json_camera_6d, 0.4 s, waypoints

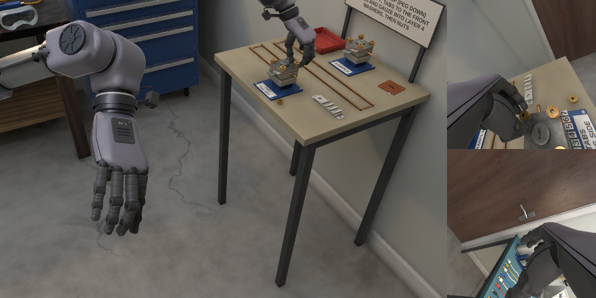R -172 85 660, -38 87 31, 56 49 -67, 96, tips 15 -12 123, 26 105 124, 5 106 125, -16 106 122, -40 102 103. L 237 -285 1373, -4 75 66, -79 -43 44, 20, tips 15 -29 124, 22 -64 126, 5 -64 125, -11 -40 66, -27 -37 59. Base. Camera 797, 3 -75 -66
{"right": {"position": [-0.172, 0.085, 0.660], "rotation": [0.733, 0.082, 0.675, 0.562, 0.485, -0.669], "gripper": 0.096, "thumb": [0.015, -0.012, 0.123], "index": [0.026, 0.105, 0.124], "middle": [0.005, 0.106, 0.125], "ring": [-0.016, 0.106, 0.122], "little": [-0.040, 0.102, 0.103]}, "left": {"position": [0.237, -0.285, 1.373], "rotation": [-0.615, 0.505, -0.606, -0.788, -0.432, 0.439], "gripper": 0.020, "thumb": [0.015, -0.029, 0.124], "index": [0.022, -0.064, 0.126], "middle": [0.005, -0.064, 0.125], "ring": [-0.011, -0.040, 0.066], "little": [-0.027, -0.037, 0.059]}, "base": [0.000, 0.000, 0.000]}

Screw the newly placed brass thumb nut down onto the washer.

{"right": {"position": [-0.172, 0.085, 0.660], "rotation": [0.733, 0.081, 0.675, 0.563, 0.485, -0.669], "gripper": 0.096, "thumb": [0.015, -0.012, 0.123], "index": [0.026, 0.105, 0.124], "middle": [0.005, 0.106, 0.125], "ring": [-0.016, 0.106, 0.122], "little": [-0.040, 0.102, 0.103]}, "left": {"position": [0.238, -0.284, 1.372], "rotation": [-0.100, 0.656, -0.748, -0.995, -0.088, 0.056], "gripper": 0.020, "thumb": [0.015, -0.029, 0.124], "index": [0.022, -0.064, 0.126], "middle": [0.005, -0.064, 0.125], "ring": [-0.011, -0.040, 0.066], "little": [-0.027, -0.037, 0.059]}, "base": [0.000, 0.000, 0.000]}
